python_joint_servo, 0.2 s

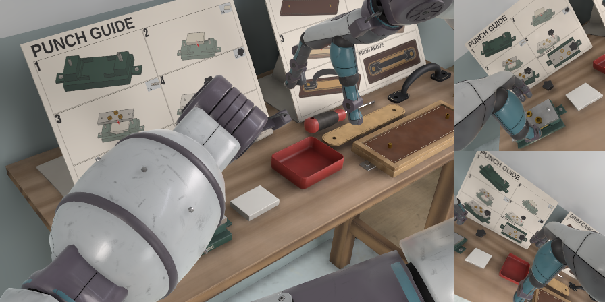R joints 94 47 -71 129 41 -91 73, 635 -93 937, 0 0 -100, 100 2 0, 119, tips 21 -14 152, 30 130 154, 6 130 155. L joints 72 53 -59 127 29 -83 67, 638 179 832, 0 0 -100, -100 -5 0, 76, tips 21 -10 154, 34 -105 155, 9 -106 155. Torso joints 422. Camera 36 544 1442, 65 -48 -59, -58 -81 2
right.servo_j([1.634, 0.816, -1.242, 2.258, 0.716, -1.589, 1.282])
right.gripper.move(0.119)
right.move_thumb(0.021, -0.014, 0.152)
right.move_index(0.030, 0.130, 0.154)
right.move_middle(0.006, 0.130, 0.155)
left.servo_j([1.251, 0.928, -1.037, 2.211, 0.514, -1.450, 1.171])
left.gripper.move(0.076)
left.move_thumb(0.021, -0.010, 0.154)
left.move_index(0.034, -0.105, 0.155)
left.move_middle(0.009, -0.106, 0.155)
torso.move(0.422)

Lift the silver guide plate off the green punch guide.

right.servo_j([1.634, 0.815, -1.243, 2.256, 0.716, -1.590, 1.281])
left.servo_j([1.238, 0.972, -1.034, 2.237, 0.532, -1.419, 1.164])
left.move_thumb(0.021, -0.009, 0.153)
left.move_middle(0.009, -0.107, 0.155)
